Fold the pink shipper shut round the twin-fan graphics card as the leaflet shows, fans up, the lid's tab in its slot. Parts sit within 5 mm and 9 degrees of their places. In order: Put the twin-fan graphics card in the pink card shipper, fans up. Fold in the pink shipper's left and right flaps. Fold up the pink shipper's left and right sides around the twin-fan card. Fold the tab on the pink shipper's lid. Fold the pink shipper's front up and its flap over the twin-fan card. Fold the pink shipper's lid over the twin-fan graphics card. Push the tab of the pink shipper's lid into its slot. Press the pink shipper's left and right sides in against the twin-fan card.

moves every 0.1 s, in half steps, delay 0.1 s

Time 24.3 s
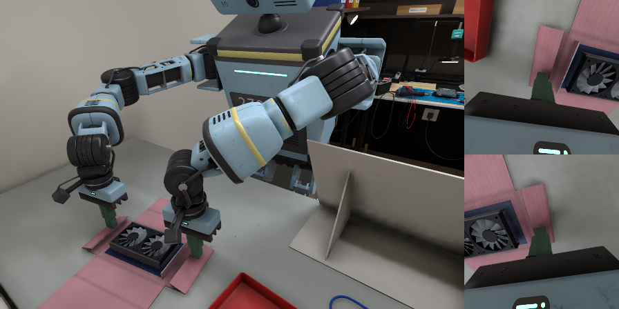C529 R417621383500600500409500542000e410549458 L474620355500600500409500542000e541530368

Le475468524
L501502499e478470524
L501502499e475476524
Le481484518
hold
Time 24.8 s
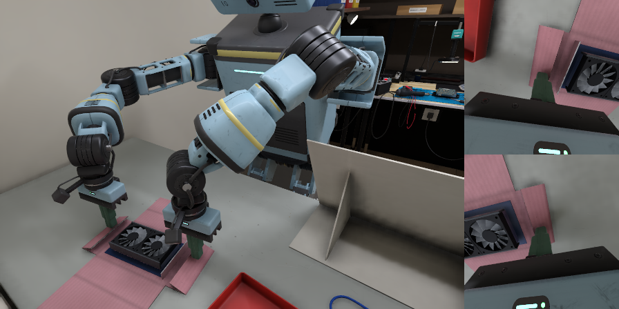C529 R417621383500600500409500542000e410549458 L474620355500600500410500543000e535522374

hold
hold
R493492504 L509494495
R483484508 L519486491
R471486514 L530486485e534492478
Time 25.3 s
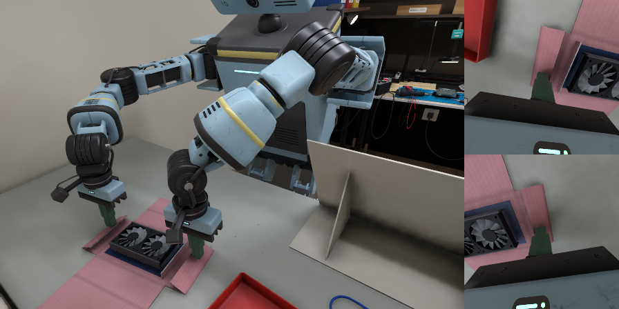C529 R416619384500600500409500542000e409549458 L475619354500600500409500543000e535520375

R464494518 L539494482e544498471
R457504519 L541504480e544504471
R459514520 L539512482e542514471
R470524515 L527522488e533522477
R486526505 L511526492e517530483
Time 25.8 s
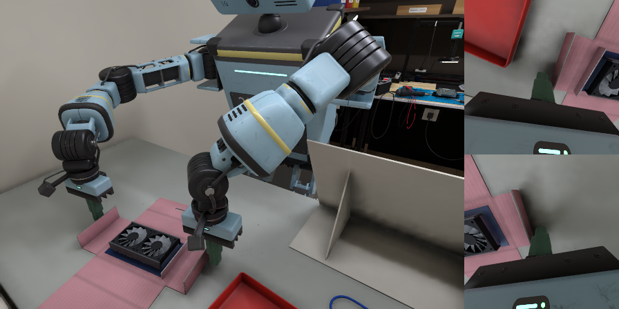C529 R406620388500600500409500542000e406548464 L485619350500600500409500542000e545520368

R499524501 L501526499e506532489
R507516496 L494516503e496522496
R514508492 L484508507e493514501
R521504491 L479504512e489516503
R521500491 L479502512e491514503
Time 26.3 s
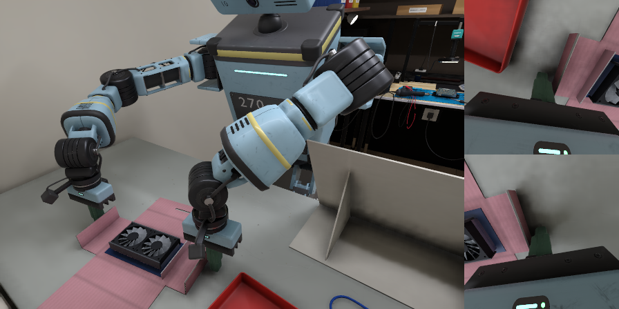C529 R407625388500600500409500542000e407551463 L484624350500600500409500542000e547527365

R519500491 L483500508e493512501
R511496495 L489496505e499510499
R507488496 L493492501e501504499
R507484496 L494484503e506500497
R507482496 L493480504e507500496
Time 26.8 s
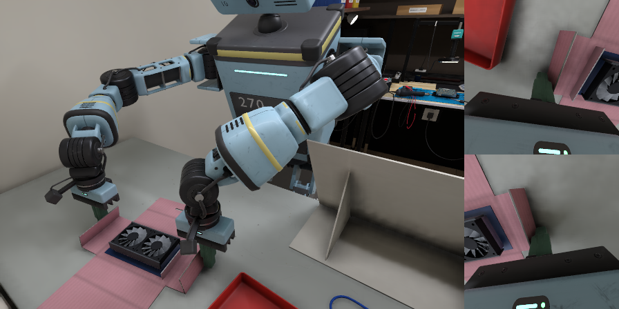C529 R410623386499600500410499543000e408550461 L481623352501600500409501542000e546529366

R511478495 L490478504e506498497
R516474493 L486474505e506494500
R519474491 L483472508e500498500
R521478491 L479476509e499502501
R523484489 L477484511e493502504
